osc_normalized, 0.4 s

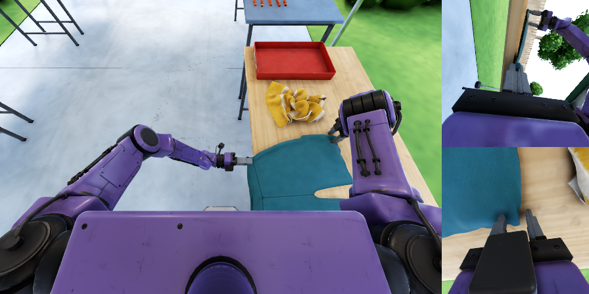R 512 -556 21, 0 0 -100, 100 0 0, 43. L 387 -134 4, 0 -100 -9, 0 -9 100, 4. Base. Head 0 64. Camera 112 0 732, 44 0 -90, 0 -100 0

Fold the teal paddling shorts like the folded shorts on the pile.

[0.001, -0.001, -0.020, 0.000, 0.000, 0.000, 0.08, 0.000, 0.000, 0.000, 0.000, 0.000, 0.000, 1.00, 0.000, 0.000, 0.000, 0.000, 0.000]
